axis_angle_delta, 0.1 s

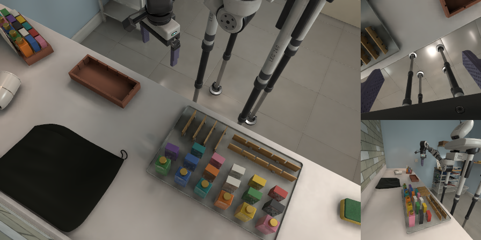R 547 -56 279, 0 0 -100, -5 -100 0, 110. Base. Camera 940 339 901, -37 -28 -89, -67 74 5

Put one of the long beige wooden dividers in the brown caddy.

position: -1.0 4.8 -0.6; rotation: 0.00 0.00 -1.00 8.3; gripper: 7.1
base: 0.0 0.0 0.0
